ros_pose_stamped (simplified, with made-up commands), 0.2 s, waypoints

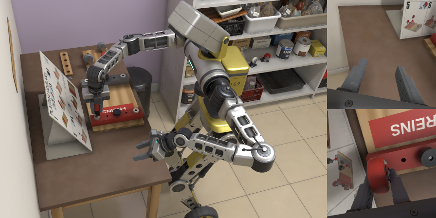R 530 -3 920, 1 0 -100, -100 -8 -1, 26. L 403 305 969, 73 -30 -61, -37 -93 0, 50. Base. Camera 628 1261 2169, -22 -68 -70, -97 23 8
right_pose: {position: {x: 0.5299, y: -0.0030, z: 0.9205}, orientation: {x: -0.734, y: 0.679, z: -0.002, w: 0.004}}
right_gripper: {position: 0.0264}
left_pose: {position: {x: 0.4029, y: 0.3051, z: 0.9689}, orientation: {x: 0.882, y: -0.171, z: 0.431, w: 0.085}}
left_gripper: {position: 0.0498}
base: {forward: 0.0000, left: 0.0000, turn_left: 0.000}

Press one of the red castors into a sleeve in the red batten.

right_pose: {position: {x: 0.5299, y: -0.0030, z: 0.9085}, orientation: {x: -0.734, y: 0.679, z: -0.002, w: 0.004}}
right_gripper: {position: 0.0164}
left_pose: {position: {x: 0.4028, y: 0.3051, z: 0.9689}, orientation: {x: 0.882, y: -0.171, z: 0.431, w: 0.085}}
base: {forward: 0.0002, left: 0.0000, turn_left: 0.000}
